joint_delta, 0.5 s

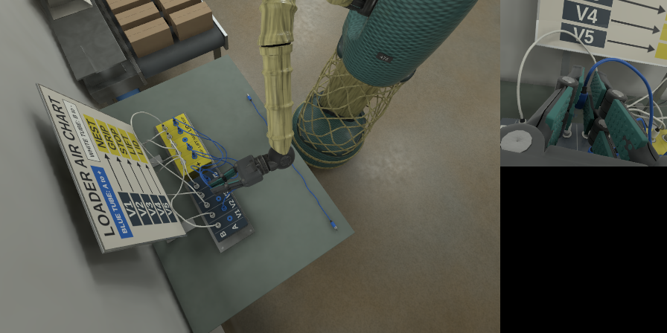R joints 124 19 23 97 38 75 144, 958 -329 1023, 78 -61 -16, -63 -77 -9, 12. Torso joints 608. Base. Camera 1116 -165 1809, -32 -12 -94, -45 89 4

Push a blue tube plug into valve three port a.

R414467447483370564566488 T501 B500500500
